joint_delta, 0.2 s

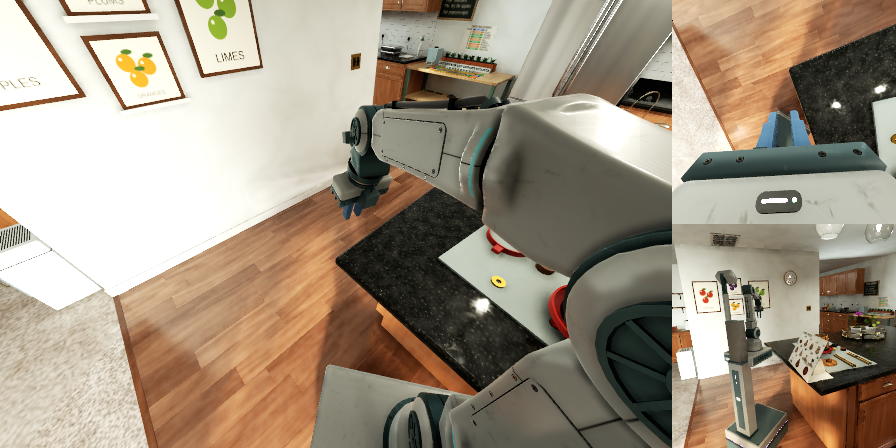R joints -5 -5 22 111 5 57 -12, 420 209 351, 22 17 -96, 60 -80 0, 18. Torso joints 613. Base. Head 11 44. Camera 4 166 714, 71 14 -70, 19 -98 0

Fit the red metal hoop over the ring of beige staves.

B514499431
